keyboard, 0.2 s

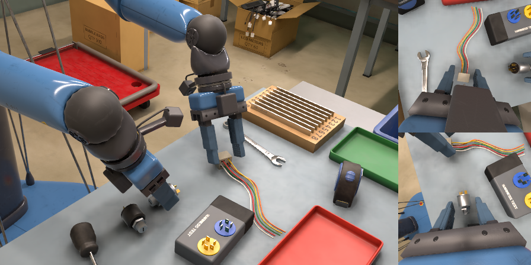R -29 539 583, 38 87 32, 64 0 -77, 50. L 90 540 696, 23 87 -44, -88 0 -47, 46. Camera 1353, 4 58 81, 100 -7 0

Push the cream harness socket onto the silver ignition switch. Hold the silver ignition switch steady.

R> d1 f10 w1 L> d1 f9 s1
